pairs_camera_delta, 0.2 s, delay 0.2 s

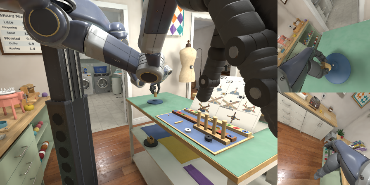R 93 14 115, 6 97 22, 15 21 -97, 96, tips 15 -12 123, 21 106 124, 4 106 125, -13 107 122, -28 104 102. L 156 1 1227, 5 97 25, 89 7 -44, 21, tips 15 -28 125, 24 -61 126, 6 -65 126, -10 -43 57, -22 -42 51. Base. Camera 375, -4 -97 -22

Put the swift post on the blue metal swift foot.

R: position x=+0 y=+0 z=+0 | L: position x=-3 y=+18 z=+20 rotation rx=-2.4 ry=-7.0 rz=-1.0 grip=-15 thumb thumb_x=-1 thumb_y=-4 thumb_z=-1 index index_x=+0 index_y=+1 index_z=-1 middle middle_x=-1 middle_y=+6 middle_z=-2 ring ring_x=+0 ring_y=+1 ring_z=+2 little little_x=+1 little_y=+1 little_z=+2 | base forward=+0 left=+0 turn_left=+0.0
